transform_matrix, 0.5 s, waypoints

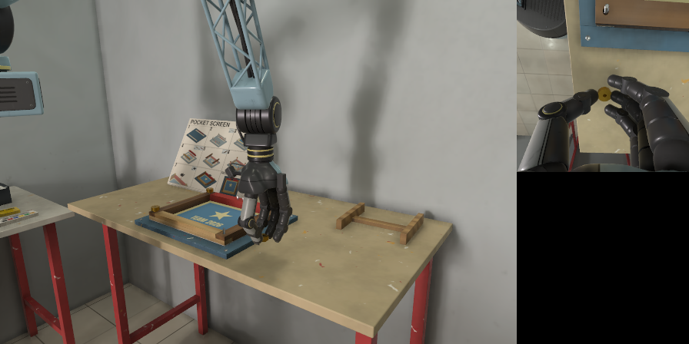R 583 -239 76, 1 0 -100, 93 36 0, 20, tips 0 -20 174, 30 16 176, 0 24 178, -30 15 176. Camera 168 -948 433, 48 84 -25, 86 -50 -2
matrix: -0.357 0.934 0.007 0.583 0.934 0.357 -0.005 -0.239 -0.007 0.005 -1.000 0.076; gripper: 0.020; thumb: 0.000 -0.020 0.174; index: 0.030 0.016 0.176; middle: 0.000 0.024 0.178; ring: -0.030 0.015 0.176

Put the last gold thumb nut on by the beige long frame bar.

matrix: -0.710 0.701 0.057 0.528 0.704 0.709 0.051 -0.154 -0.005 0.077 -0.997 0.101; gripper: 0.005; thumb: 0.000 -0.014 0.172; middle: 0.000 0.012 0.175
